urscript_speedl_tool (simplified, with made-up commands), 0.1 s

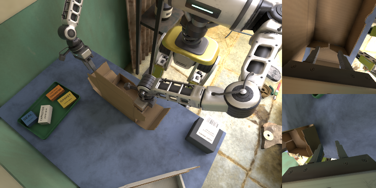R -234 729 500, 33 91 -26, -72 42 55, 40. L 40 726 288, 0 100 0, 61 0 79, 59. Base. Camera 802, 3 90 44, 100 -3 0

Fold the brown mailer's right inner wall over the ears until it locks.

right: speedl(in_tool([0.000, 0.000, 0.000, 0.00, 0.00, 0.00]), a=5)
right: rq_move(161)
left: speedl(in_tool([0.000, 0.000, 0.000, 0.00, 0.00, 0.00]), a=5)
left: rq_move(116)
set_base([0.000, 0.000, 0.00])
